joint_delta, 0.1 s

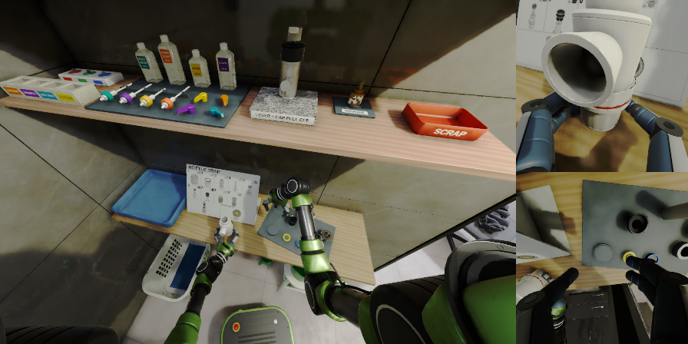R joints -2 9 103 36 -92 122, 539 -143 178, 1 1 -100, -39 -92 -1, 68, tips 0 -43 146, 12 42 147, -12 42 147. L joints -6 -9 66 116 -41 -32, 539 115 27, 97 -4 -22, -4 -100 0, 50, tips 0 33 144, 12 -33 146, -12 -34 146. Torso joints 808. Base. Camera 111 -8 934, 68 -7 -73, -11 -99 0

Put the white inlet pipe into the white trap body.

R595502492527453429501t500500500i500501500m500500500 L499500495503502498485t500471491i500525493m500527493 B500500500
